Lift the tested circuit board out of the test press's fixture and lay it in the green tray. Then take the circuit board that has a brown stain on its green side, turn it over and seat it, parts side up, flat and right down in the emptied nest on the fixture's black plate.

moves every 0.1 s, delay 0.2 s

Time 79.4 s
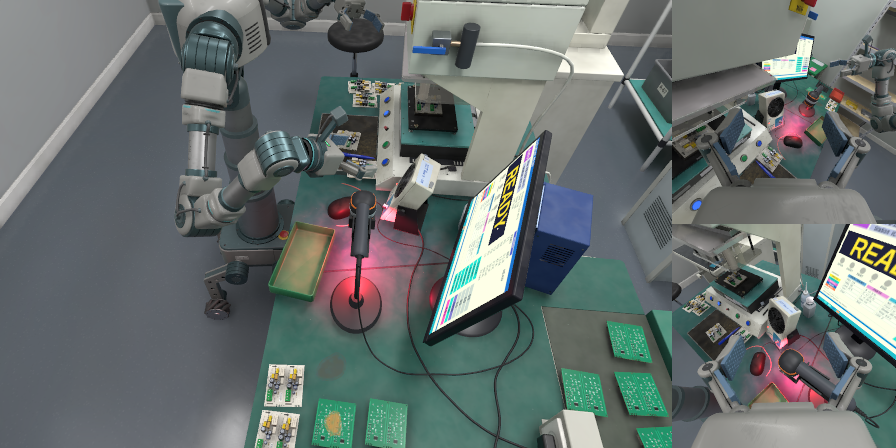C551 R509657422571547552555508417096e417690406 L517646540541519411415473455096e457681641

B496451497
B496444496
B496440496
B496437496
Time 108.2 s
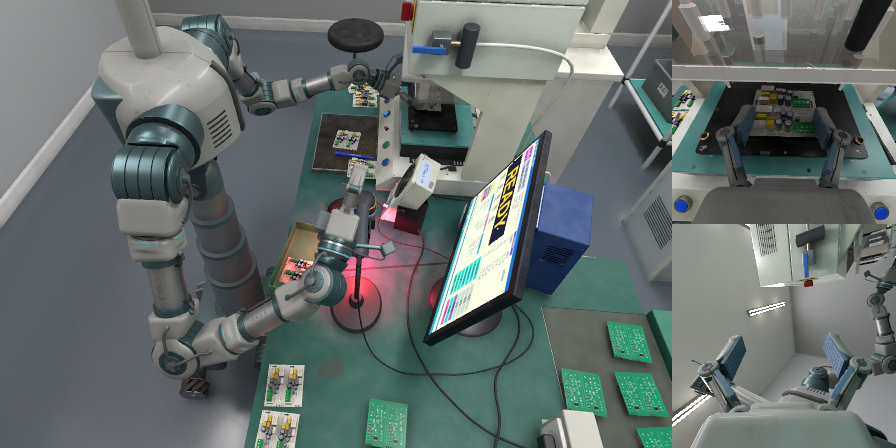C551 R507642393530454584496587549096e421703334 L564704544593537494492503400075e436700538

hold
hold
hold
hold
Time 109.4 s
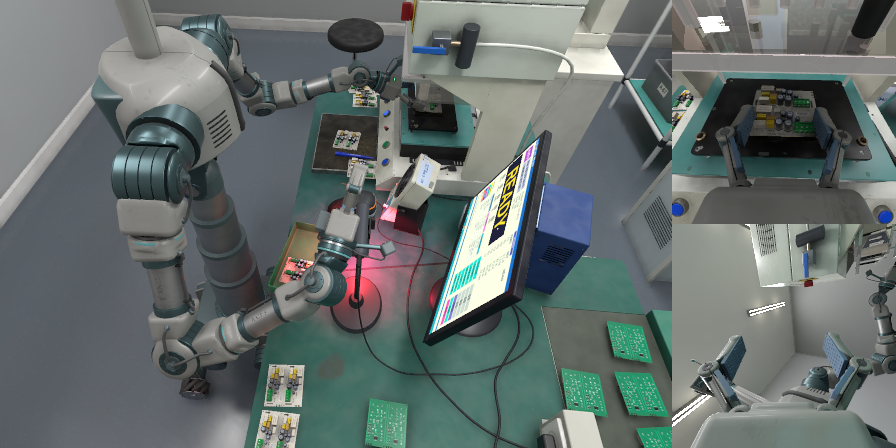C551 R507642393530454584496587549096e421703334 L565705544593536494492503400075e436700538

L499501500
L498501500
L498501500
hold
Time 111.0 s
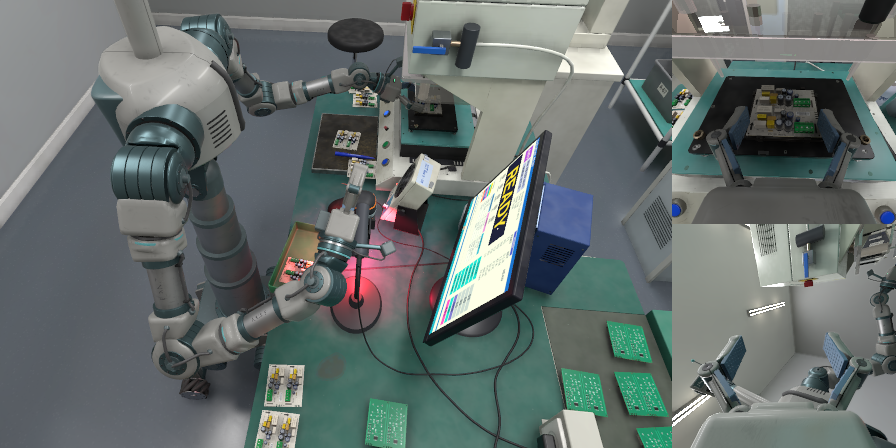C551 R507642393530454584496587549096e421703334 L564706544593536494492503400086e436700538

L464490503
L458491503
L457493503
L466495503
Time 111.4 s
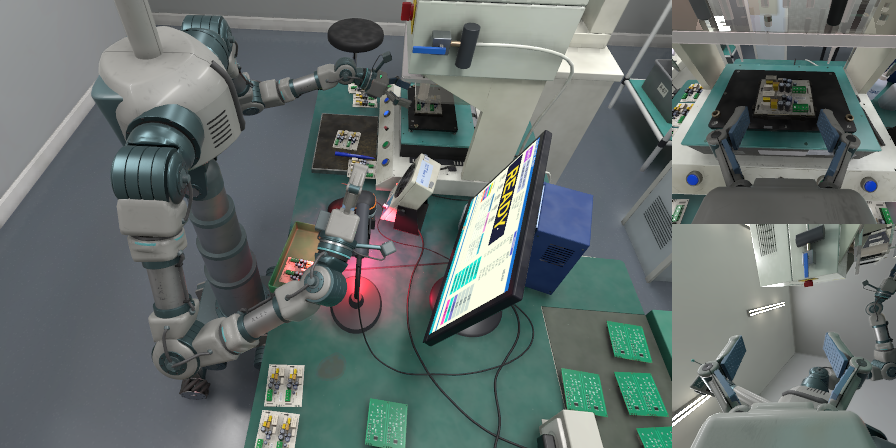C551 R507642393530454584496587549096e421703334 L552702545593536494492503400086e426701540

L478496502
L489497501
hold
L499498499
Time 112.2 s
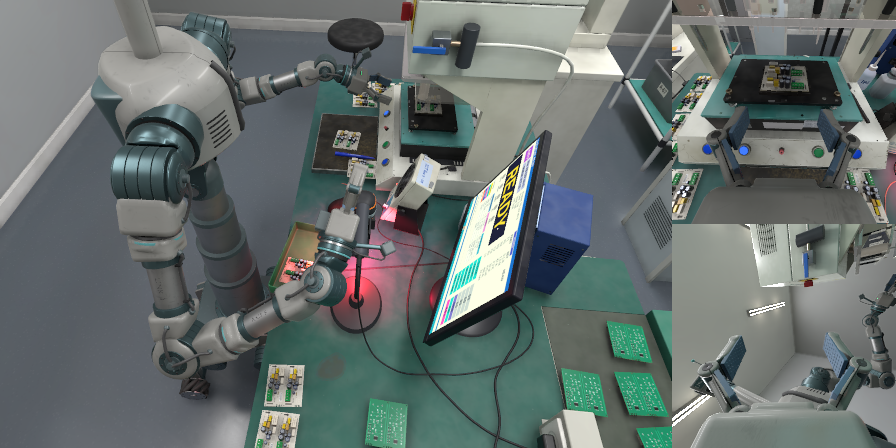C551 R507642393530454584496587549096e421703334 L539701546593536494492503400086e411700541

hold
hold
hold
hold
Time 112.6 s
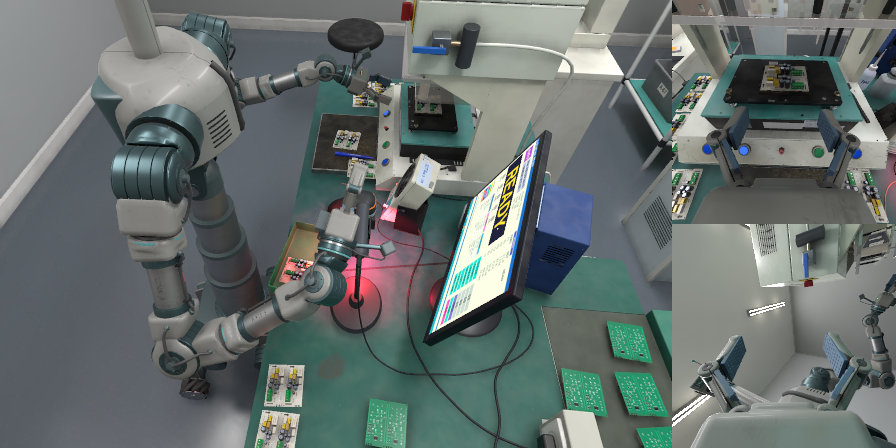C551 R507642393530454584496587549096e421703334 L539701546593536494492503400086e411700541

hold
hold
hold
hold
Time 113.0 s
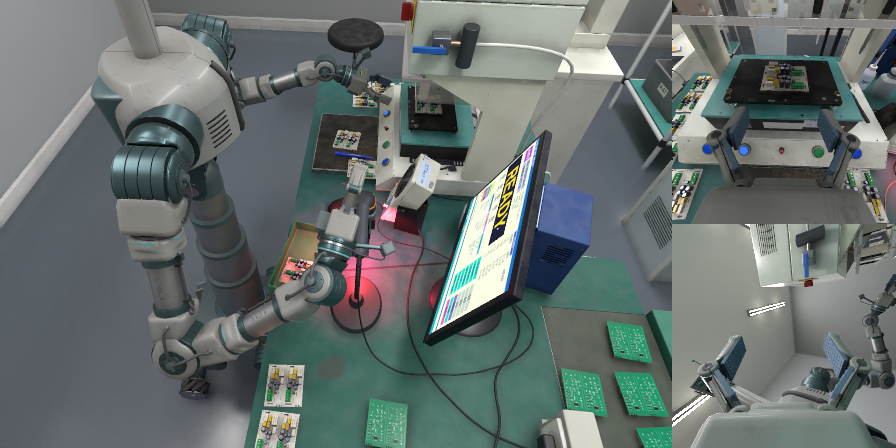C551 R507642393530454584496587549096e421703334 L539701546593536494492503400086e411700541

hold
hold
hold
hold
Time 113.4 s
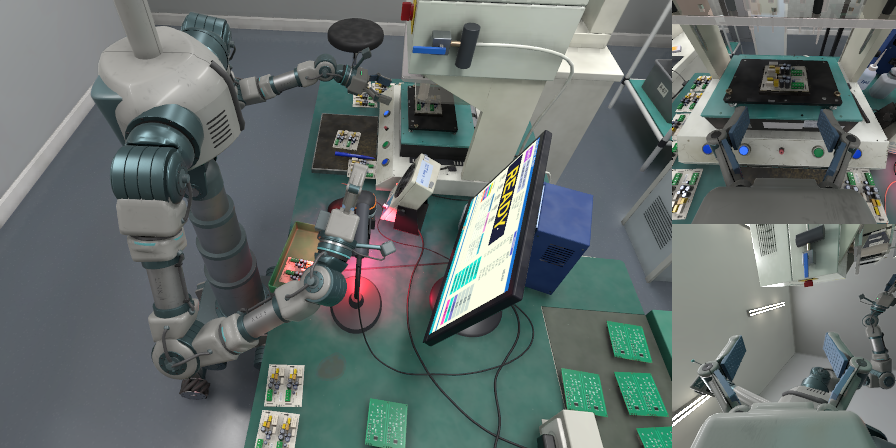C551 R507642393530454584496587549096e421703334 L539701546593536494492503400086e411700541

done
